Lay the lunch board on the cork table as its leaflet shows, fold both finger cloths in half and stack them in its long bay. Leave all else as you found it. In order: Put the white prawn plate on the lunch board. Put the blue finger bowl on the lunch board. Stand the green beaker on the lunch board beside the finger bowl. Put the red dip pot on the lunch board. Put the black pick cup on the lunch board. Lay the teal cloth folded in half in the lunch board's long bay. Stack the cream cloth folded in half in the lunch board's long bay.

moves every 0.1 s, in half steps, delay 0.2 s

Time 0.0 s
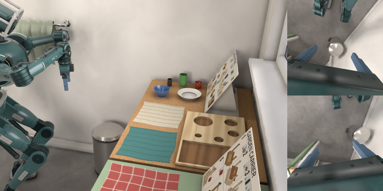C526 R396674628500600500488500599110e363632562 L372678698501600500486500599110e359643769

hold
R500496500 L500496500
R500484500e500484500 L500484500e500484500
R500466500e500466500 L500466500e500466500
R500452500e500454500 L500452500e500454500
R500444500e501452502 L500444500e500450500
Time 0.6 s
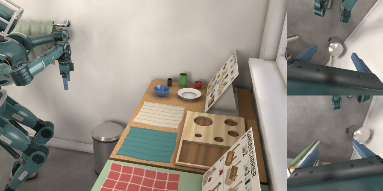C526 R396672628500600500488500599110e363631562 L372676698501600500486500599110e359642769

R502502499e500500500 L502500499500500500500
hold
hold
hold
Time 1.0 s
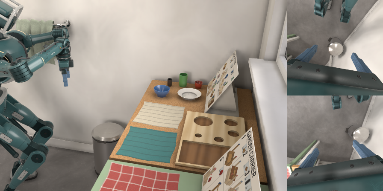C526 R396668628500600500488500599110e363627562 L372673698500600500487500599110e359638769

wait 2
B502498500
B506496499
B511492497
B516488495
B521483494
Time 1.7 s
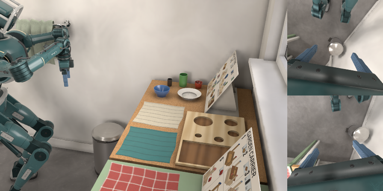C526 R397668628500600500488500599110e364627561 L373673698500600500487500599110e360638768

R500502500 B525480493
B530477492
B534474491
B537471490
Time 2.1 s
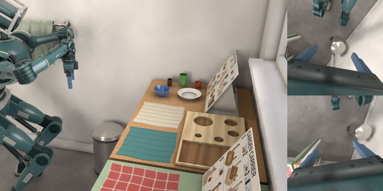C526 R405669621500600500489500599110e371627555 L382673691500600500488500599110e370638762

B540468488
B544465487
B546463487
B548462487
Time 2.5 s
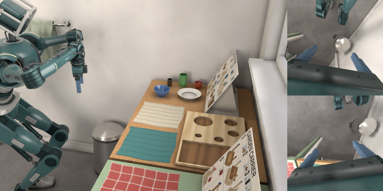C526 R420669608500600500492500600110e384627542 L399673678500600500491500600110e390638750

B550461486
B552460486
B552459486
B552458485
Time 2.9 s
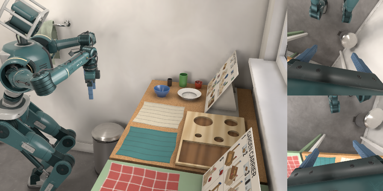C526 R439669589500600500496500600110e401627526 L421673661500600500495500600110e414638733

B552459485
B551460486
B550461486
B548462486
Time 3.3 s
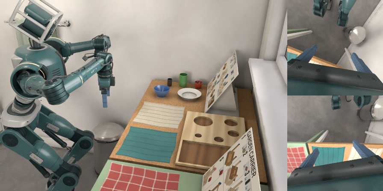C526 R460669568500600500501500600110e418627507 L445673641500600500499500600110e441638713

B546464487
B543466488
B540469489
B537471490
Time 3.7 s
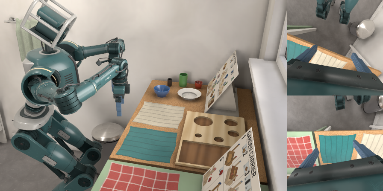C526 R478669548500600500504500600110e434627488 L466673621500600500503500600110e465638693

B533474491
B530477492
B525481493
B520484494
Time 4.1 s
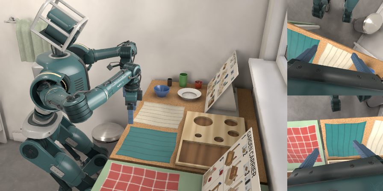C526 R491669533500600500507500600110e446627474 L481673606500600500506500600110e482638678

B515488495
B510492497
B506496499
hold
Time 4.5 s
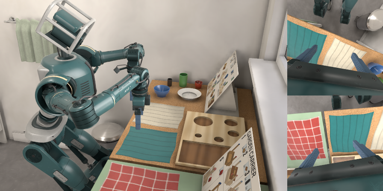C526 R498669523500600500509500600110e452627465 L490673596500600500508500600110e492638669

hold
hold
hold
hold
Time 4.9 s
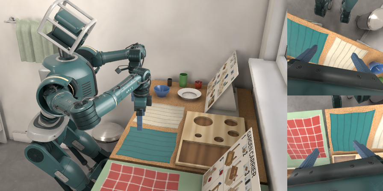C526 R500669522500600500509500600110e453627464 L491673595500600500508500600110e494638667

hold
L504502500499500498500
L511504499498500496500
L517508498497500495500
L524512499495500491500
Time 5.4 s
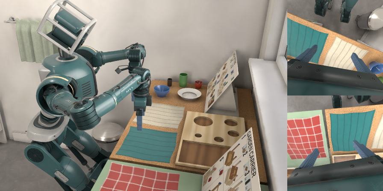C526 R499669522500600500509500600110e453627464 L492674595501600500508500600110e494638667

L530514500495500487500
L537516501494502485500
L545516499494502480500
L553518502493502479500
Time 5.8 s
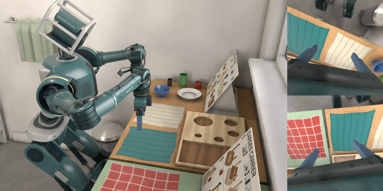C526 R500669522500600500509500600110e453627464 L497676595508600497509502600110e493640669

L556518504494504476500
L563520508495504473500
Re500500500 L566518510497506468500e491522521
L571516515497508465500e488524520
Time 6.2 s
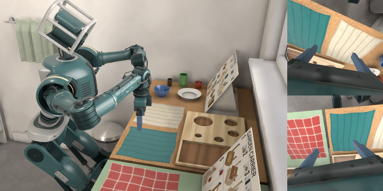C526 R500669522500600500509500600110e453627464 L508680596523597492512505599110e492642672

L575514517500508462500e487524523
L576510521502510461500e484522526
L577508525505512459500e483526527
L575502531511514456500e481524528
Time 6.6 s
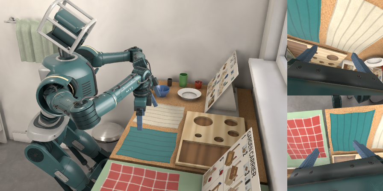C526 R499669522500600500509500600110e453627464 L523683599546588490518502598110e490647677

L570498533513516452500e479520529
L565492533517518450500e477518533
L561488534521520450500e474526532
L556480534525522448500e471524531
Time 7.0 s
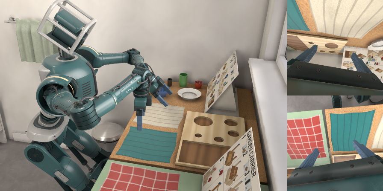C526 R499669522500600500509500600110e453627464 L538683605571570490527487596110e486651683

L548472531528524447500e469522535
L538464525527526445500e465520537
L531454520531528443500e461520538
L521444514532532440500e459514538
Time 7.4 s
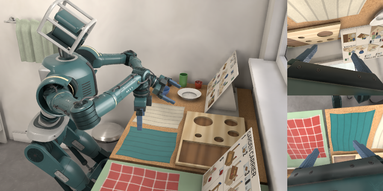C526 R499669522500600500509500600110e453627464 L550678612590542487532459585110e480656690

L508436507534538439500e452514541
L494434501536542440500e446512544
L481440499540544443500e444506543
L471454497544542450500e447502537
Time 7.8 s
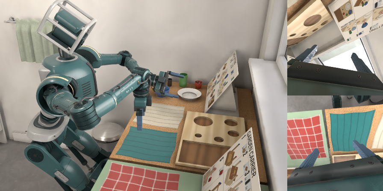C526 R500669522500600500509500600110e453627464 L553667614595507469526428564110e471659698

L465474498547540457500e449494536
L460492501550540462500e451494531
L455510505555538467500e451494528
L453528514560536473500
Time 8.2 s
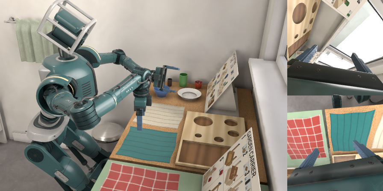C526 R500669522500600500509500600110e453627464 L547659613581491442511405530110e461659706

L453544522565534477500
L457558534567530481500e457484521
L458570545568528487500e459486517
L460578557568524491500e461478516
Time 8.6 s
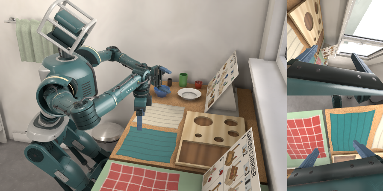C526 R499669522500600500509500600110e453627464 L537665617564508423494401485110e451656712

L464576569568522496500e465476514
L466576581568518500500e465474514
L470570593567516503500e469476510
L471562599564514505500e470480507
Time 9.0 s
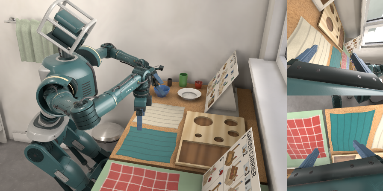C526 R499669522500600500509500600110e453627464 L529681630552543426483420442110e442652715

L472554601558510508500
L474544600555506510500
L475534599552504509500
L476526596548504509500
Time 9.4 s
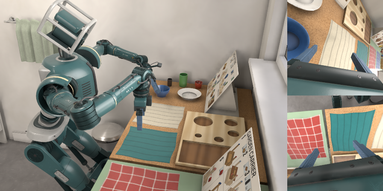C526 R500669522500600500509500600110e453627464 L523694650545573448480452415110e436647717

L477520589542502512500
L479514581535500511500
L482506568531500508500
L485502558526500507500
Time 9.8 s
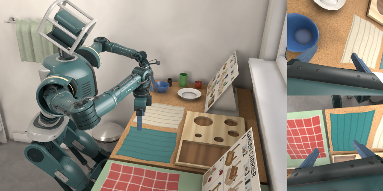C526 R499669522500600500509500600110e453627464 L519698670539589475480481404110e432643718

L487500543522498507500
L491500534514498506500
L494498519508500503500
hold
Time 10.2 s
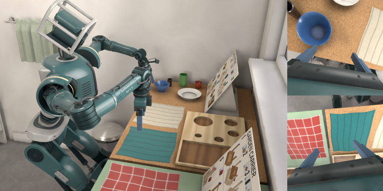C526 R500669522500600500509500600110e453627464 L516699681534593491481498402110e430640718

L499500503
hold
hold
hold
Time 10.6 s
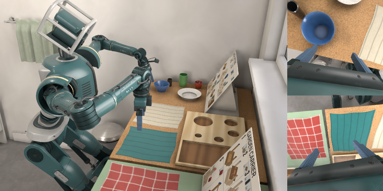C526 R500669522500600500509500600110e453627464 L515699683534594493481500402110e429640718

B504503497
B513509489
L502502499 B525517478
B536523469
L502502499501500502500 B544528462
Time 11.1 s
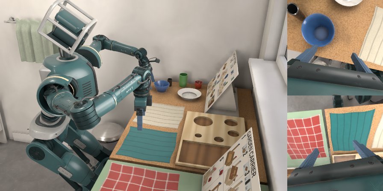C526 R500669522500600500511500599110e454627465 L518698683534594493480500402110e433640719

B548530458
B549531457
B546529461
B540526466
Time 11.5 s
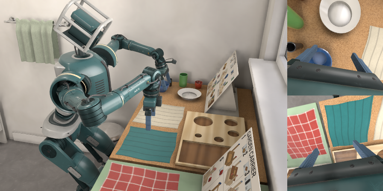C526 R512669521500600500521500598110e459627469 L546699679533594490470500405110e465640725

B530520473
B519513482
hold
hold
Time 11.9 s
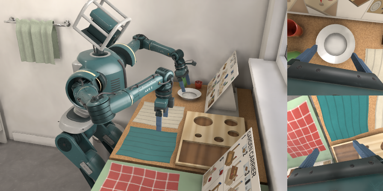C526 R523669520500600500531500595110e465627473 L573699673531594486460500408110e497640727

hold
hold
hold
hold
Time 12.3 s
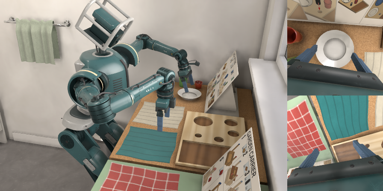C526 R524669519500600500532500595110e465627474 L575698672531594486459500409110e500640727

L500500500500500500460
L504502498500500500460
L504504495500500500460
L503502496500500500460
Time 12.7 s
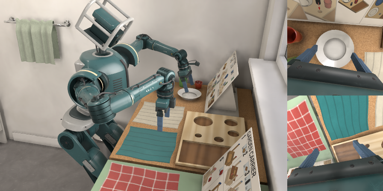C526 R524669519500600500532500595110e465627474 L575699672531594486459500409104e500640727

L499500498500500500464
L500500500
hold
hold
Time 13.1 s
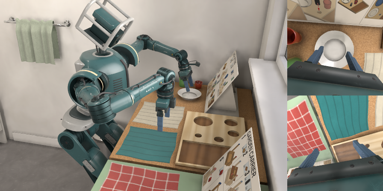C526 R524669519500600500532500595110e465627474 L576699672531594486459500409068e501641726

L501516497
L499532494
L500546496
L499546498
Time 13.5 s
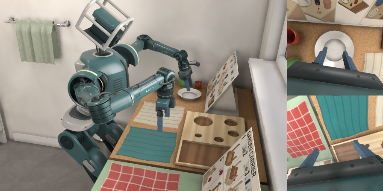C526 R524669519500600500532500595110e465627474 L576700672531594486459500409050e501641726

L500542500
L499534498
L500520500
hold
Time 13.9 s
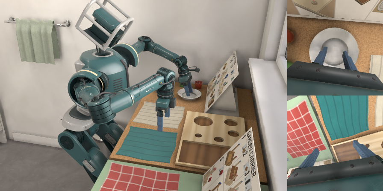C526 R524669519500600500532500595110e465627474 L576709671531594486459500409050e503644726

hold
L500502500500500500536
L500500500
hold
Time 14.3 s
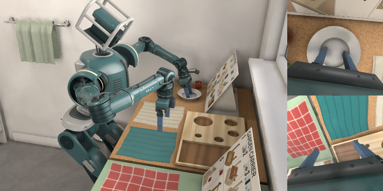C526 R524669519500600500532500595110e465627474 L576711671531594486459500409050e503644726

hold
hold
L500496500
L499480498
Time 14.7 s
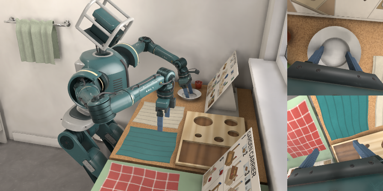C526 R524669519500600500532500595110e465627474 L576711671531594486459500409072e503644726

L499460489
L491448462
L483450430
L477458406
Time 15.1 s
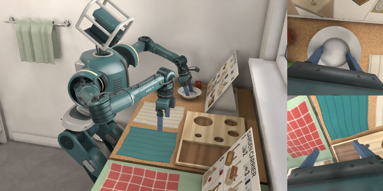C526 R524669519500600500532500595110e465627474 L576706670531594486459500409073e503643726

L476466399
L480472393
L485476390
L498484388
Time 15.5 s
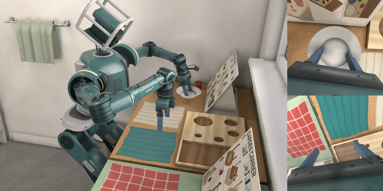C526 R524669519500600500532500595110e465627474 L571698650531594486459500409073e511652722

L509492389e585548408
L519500390
L526504391
L532508393
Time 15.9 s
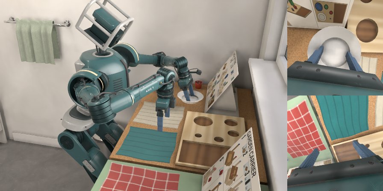C526 R524669519500600500532500595110e465627474 L571695627531594486460500409073e528665705

L538510396500502500505
L541514402
L539516411
L533512430499500498500
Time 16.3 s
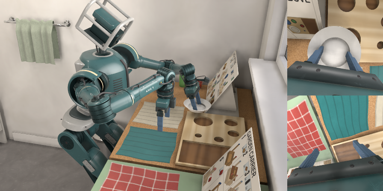C526 R524669519500600500532500595110e465627474 L578698605530594486459500409072e540670684

L524508451
L514504475
hold
hold
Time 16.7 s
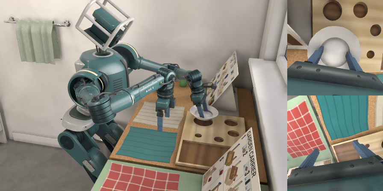C526 R524669519500600500532500595110e465627474 L584700592531594486459500409072e545671668

hold
L497512495
L494522492
L494528492
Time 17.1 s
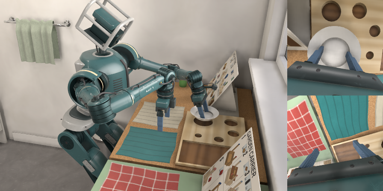C526 R524669519500600500532500595110e465627474 L585700592531594486459500409072e545671667

L496526497
L500524500
L501520502
L500518500
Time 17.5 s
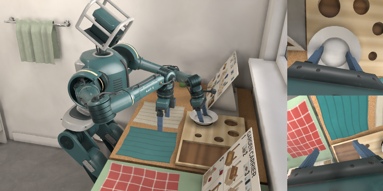C526 R524669519500600500532500595110e465627474 L584706590531594486459500409072e544673667

L500516500
L500510500
hold
hold
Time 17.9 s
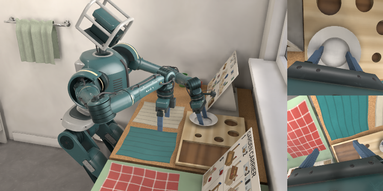C526 R524669519500600500532500595110e465627474 L584709590531594486459500409072e544675667

L498506501500500500490
L498506501500500500490
L499506503502500499490
L501506502503500501491
hold
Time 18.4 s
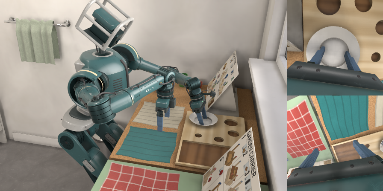C526 R524669519500600500532500595110e465627474 L584709590532594485459499409062e543675668

hold
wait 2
R500496500 L502500504
R500484500e500484500 L502488504e498486501
R500466500e500466500 L501470502e498468501
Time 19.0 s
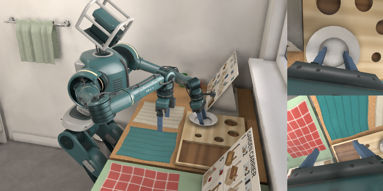C526 R524669519500600500532500595110e465627474 L583709590532594486459500409053e544675667

R500450500e500452500 L500450500e500454500
R500444500e501450502 L498444501e503450501
R500450500e501454502 L500448500e503454501
R500460500e500460500 L500460500e500460500
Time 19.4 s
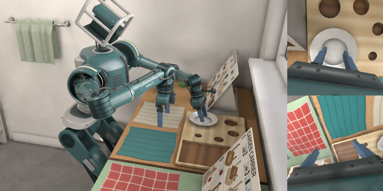C526 R524662519500600500532500595110e465621474 L584704590531594486459500409053e544669667

R500464500e500462500 L500464500e498462501
R500464500e500462500 L500464500e498462501
R500474500e499466498 L500472500e496466502
R500490500 Le498482501
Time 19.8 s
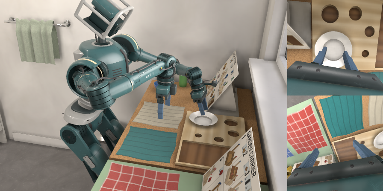C526 R524653519500600500532500595110e465612474 L584694590531594486459500409053e544660667

hold
L500502500
hold
hold
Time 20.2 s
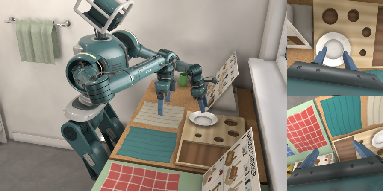C526 R524650519500600500532500595110e465608474 L584691590531594486459500409053e543656667

L501500520499500498540
L505502543499500498540
L507502573498500496540
L507502591498500496540
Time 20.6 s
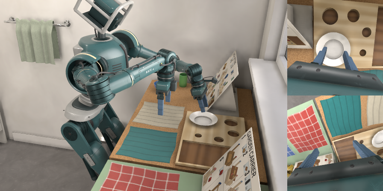C526 R524650519500600500532500595110e465608474 L584691592532594486459500409054e543656669

L506502605497498495538
L503504609497500495500
L499504609497500495500
L493504612497500495500
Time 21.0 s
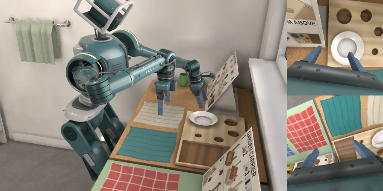C526 R524649519500600500532500595110e465608474 L585691609535593485459500409090e538655686

L485502609497500495500
L478502609497500495500
L471502604497498495500
L464504603497498495500
